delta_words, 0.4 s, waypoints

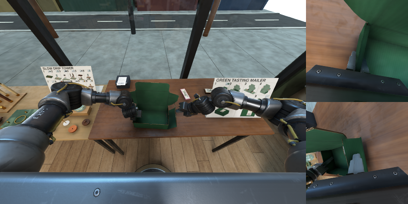R 169 582 380, -42 83 38, 88 47 -6, 0. L -127 673 400, 2 92 40, 100 0 -6, 9. Base. Head 0 52. Camera 697, 0 79 62, 100 0 0

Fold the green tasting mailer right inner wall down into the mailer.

R left 48 up 23 away 6 tipnear 1 tipright 10 open 15 L right 1 down 7 away 1 tipaway 1 close 9 B499500500
